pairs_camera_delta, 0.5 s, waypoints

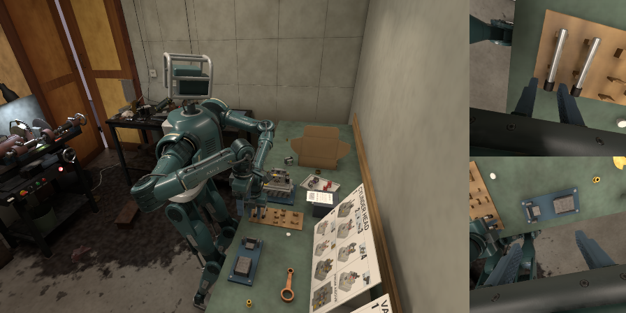R 33 161 907, 5 86 52, -29 51 -81, 80. L 89 269 1209, 5 86 51, 96 10 -27, 30. Base. Camera 882, -6 -86 -51

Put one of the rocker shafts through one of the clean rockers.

R: position x=+0 y=+0 z=+0 rotation rx=+0.1 ry=+0.0 rz=+0.1 | L: position x=+0 y=-1 z=-1 grip=-30 | base forward=+0 left=+0 turn_left=+0.0
